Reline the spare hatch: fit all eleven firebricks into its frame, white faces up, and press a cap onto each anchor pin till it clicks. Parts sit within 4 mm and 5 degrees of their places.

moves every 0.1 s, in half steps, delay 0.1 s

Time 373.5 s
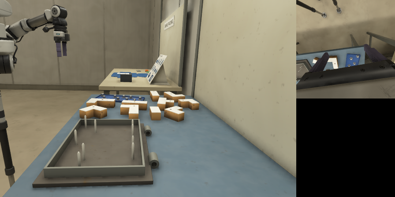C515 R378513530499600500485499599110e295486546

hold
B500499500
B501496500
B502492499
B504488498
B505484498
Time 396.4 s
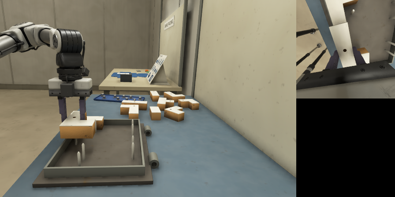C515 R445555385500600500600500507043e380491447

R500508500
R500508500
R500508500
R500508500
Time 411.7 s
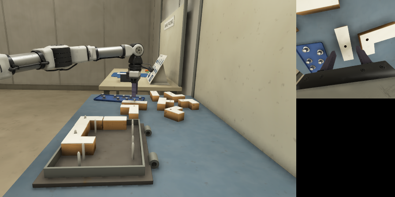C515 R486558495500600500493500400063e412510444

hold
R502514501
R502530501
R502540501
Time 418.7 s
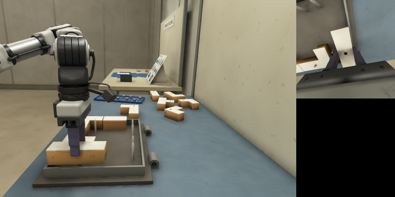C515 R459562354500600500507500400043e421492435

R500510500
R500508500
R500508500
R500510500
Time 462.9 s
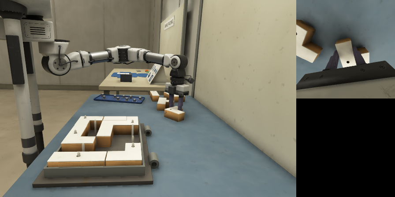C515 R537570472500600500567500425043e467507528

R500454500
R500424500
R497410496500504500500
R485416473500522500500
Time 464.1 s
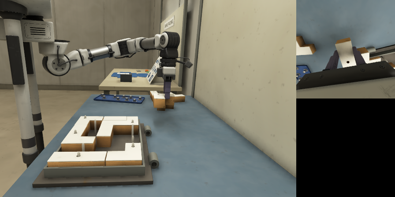C515 R519548442500600500489500401043e472498517

R451500416499566502500
R451502416499568502500
R451502416500568500500
R451504416500566500500
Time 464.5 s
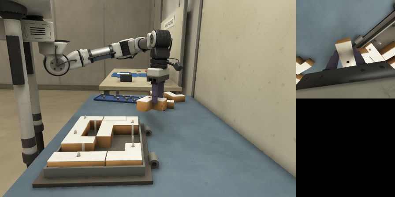C515 R509549424500600500443500418043e477499507

R451504416499566502500
R451506416499566502500
R451506418500566500500
R455506425500560500500
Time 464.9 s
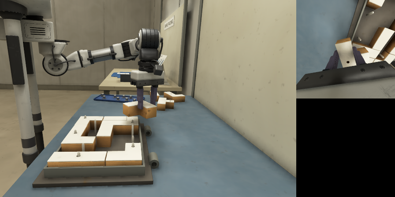C515 R498550407500600500411500455043e481501493

R461504435499552502500
R471504450499540502500
R480502466498528499500
R491500484500514500500
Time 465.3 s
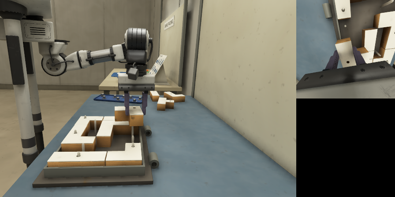C515 R491551394500600500401500488043e483502483

hold
hold
hold
hold
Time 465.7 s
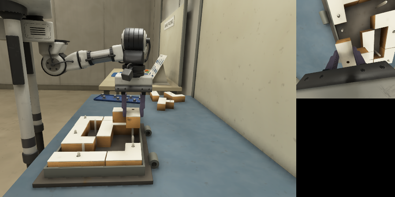C515 R490551393500600500400500492043e483502482

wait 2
R500500500
R500504500
R499508502
R499508502
R500506500
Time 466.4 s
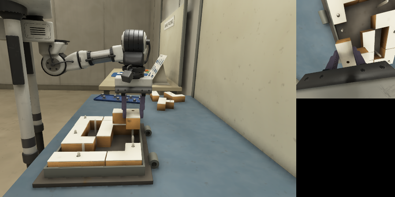C515 R490553393500600500400500492043e483503483

R500506500
R500506500
R500508500
R500508500e503514499
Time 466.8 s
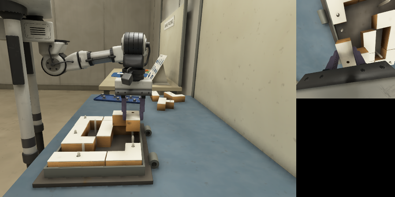C515 R490555393500600500400500492043e483504483

R500510500e503514499
R498510499
R500510500
R499508502
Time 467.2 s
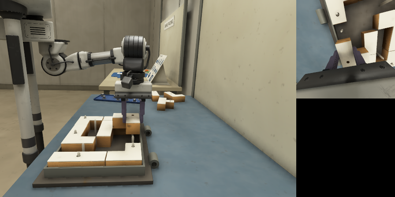C515 R490557393500600500400500492043e483506483

R499508502
R500510500
R500510500
R500510500
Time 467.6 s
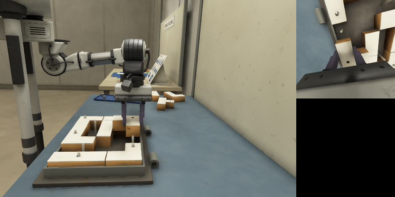C515 R490559393500600500400500492043e483507483

R499508502
R498508499
R498508499
R500510500
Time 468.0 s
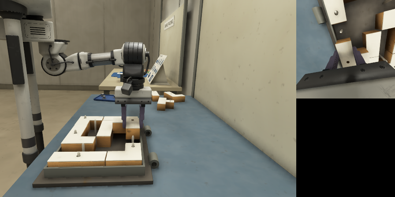C515 R490561393500600500400500492043e484508483

R500510500
R500510500
R500508500
R499508502
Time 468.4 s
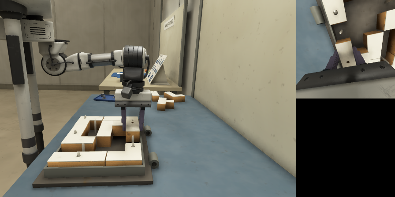C515 R490564393500600500400500492043e484509483

R499508502
R500510500
R500510500
R500510500
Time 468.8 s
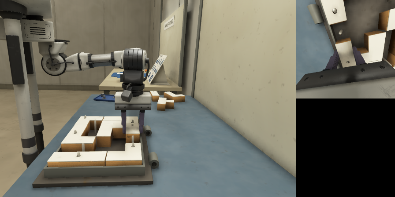C515 R490566393500600500400500492043e484510483

R500508500
R500508500500500500510
R500504500500500500507
hold
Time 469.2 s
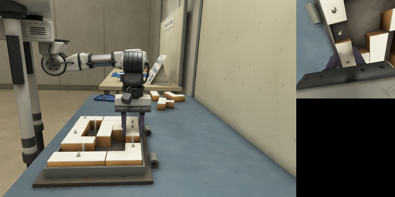C515 R490567393500600500400500492043e484511483

hold
hold
hold
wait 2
R500476500
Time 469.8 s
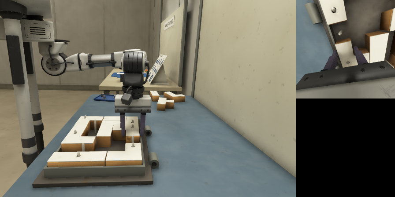C515 R490568393500600500400500492050e484511483

R502454505
R512446536500502500500
R524454573500504500540
R534470601500506500540
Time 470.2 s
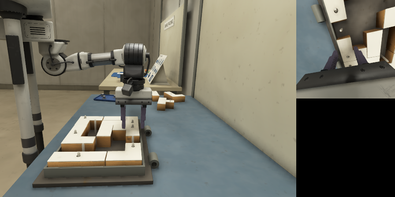C515 R492558400500600500400500493050e482506490

R539482615500506500540
R542490619500506500540
R541492621500506500540
R541494621500508500540
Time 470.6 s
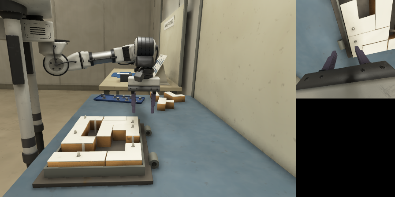C515 R500555422500600500400500497071e476506512

R541496621500508500530e456516588
R541500621502506501500
R540500622502506501500
R541500621502506501500
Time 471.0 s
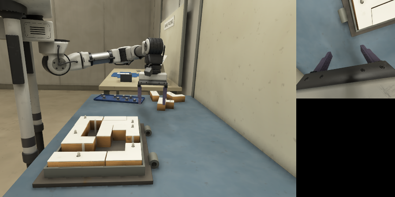C515 R510555451500600500400500503090e466509529

R541502621500508500500
R541506621500508500500
R540508622500506500500
R541508621503506499500
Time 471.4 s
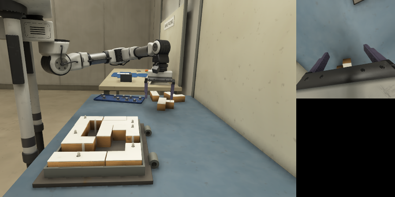C515 R519556476500600499400500509108e456511541

R540510618503506499500
R537510607500506500500
R531510593500506500500
R521508569
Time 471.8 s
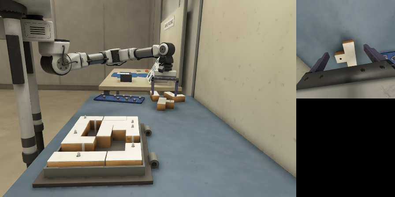C515 R526557499500600499401500513108e451512546

R515506547
R508502523
hold
hold
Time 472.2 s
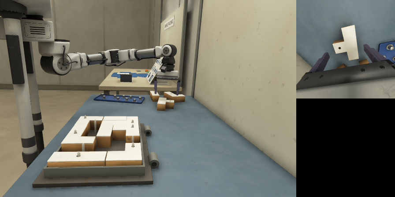C515 R529558505500600499401500514108e449513547

hold
hold
R500500500500502500500
R500504500
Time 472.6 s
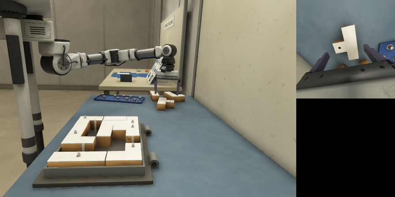C515 R528558505500600500401500514108e449512547

R502516501e503514499
R502530501e499522502
R500540500e499522502
R500542500e499520502
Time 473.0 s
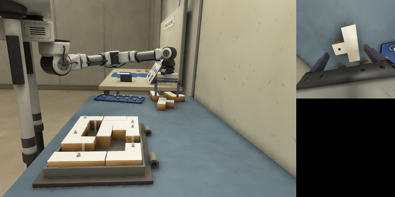C515 R529564505500600500401500514108e449516547

R500538500e499522502
R500528500500500500460
R500518500500500500460
R500510500501500498460
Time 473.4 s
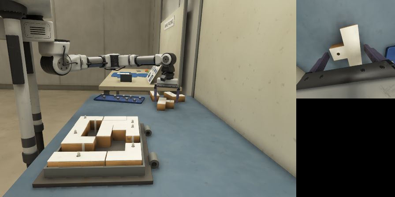C515 R529570505500600500401500514091e449519548

R500504500501500498460
R500502500500500500460
R500502500500500500490
R500502500500500500490
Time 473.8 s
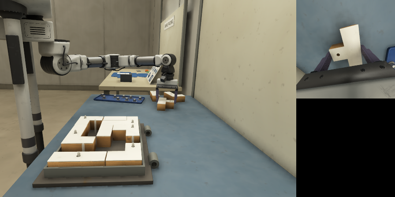C515 R529570505500600500401500514088e449520548

R500502500500500500490
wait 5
R500478500
R500452500
R500420500
R498402492
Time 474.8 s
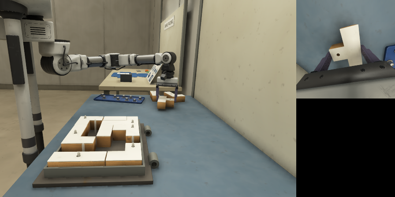C515 R529564505500600500401500514088e449515547

R488414459500498500500
R475438420500496500500e512444482
R465466394500494500500e518448476
R462482383500494500500
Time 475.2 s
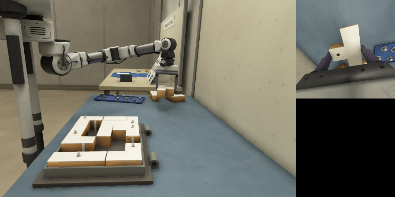C515 R525548494500600500401500512088e452504544

R460494378500494500500
R460496378499494502500
R457496378499494502500
R457496378500494500500
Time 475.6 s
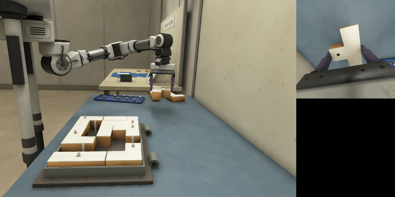C515 R516547469500600500400500508088e460501536

R458498377500494500500
R460498378
R460500378500494500500
R459500379500494500500
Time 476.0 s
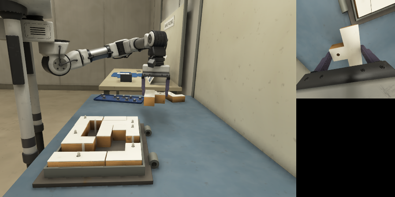C515 R506547440500600501400500503088e469498521

R457502378497494501500
R459502379497494501500
R460504378500494500500
R460504378500494500500
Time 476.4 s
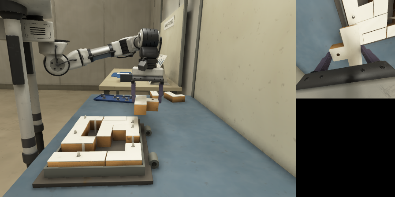C515 R499548417500600500400500499088e477496502

R459506379500496500500
R460508382500496500500
R463508393498494499500
R469506407
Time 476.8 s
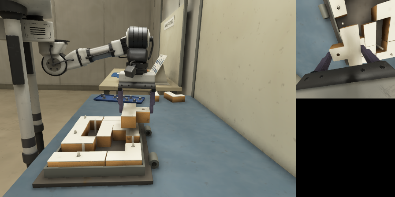C515 R490550392500600501400500495088e481495479

R478502433498496499500
R485500453500498500500
R492500477
hold
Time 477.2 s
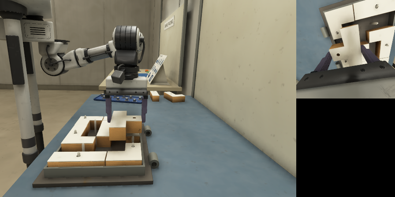C515 R485551379500600500400500493088e481496469

hold
hold
R500498500
hold
hold
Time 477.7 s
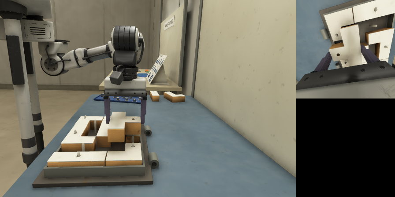C515 R485551379500600500400500493088e481496469

R500498500
R500502500
R500506500
R501508498
R499508497
R498508499
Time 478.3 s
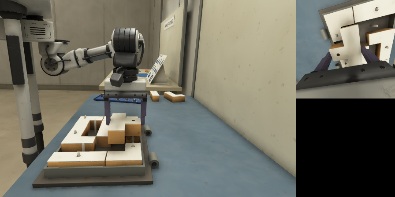C515 R485553378500600500400500493088e481497468

R500508500
R500508500
R500508500
R500508500
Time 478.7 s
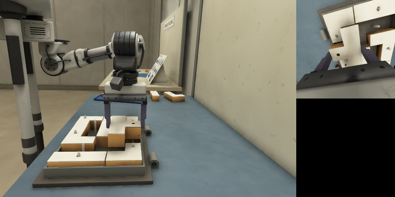C515 R485555378500600500400500493088e482498468

R500508500
R499510502
R499510502
R500508500
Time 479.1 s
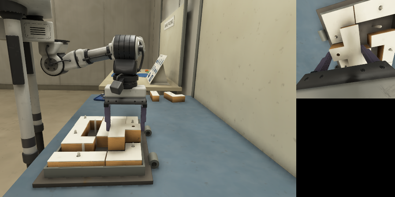C515 R485558378500600500400500493088e482499469

R500508500
R500508500
R500508500
R500508500
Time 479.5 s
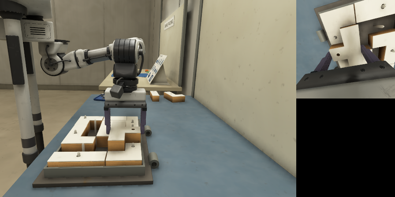C515 R485560378500600500400500493088e482500469

R498508499
R500508500
R500508500
R500510500
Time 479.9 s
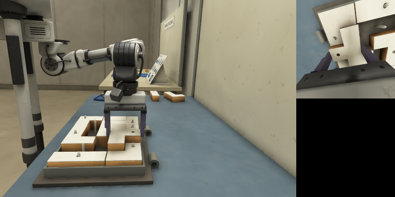C515 R485562378500600500400500493088e482501468

R499510502
R499508502
R500508500
R498508499
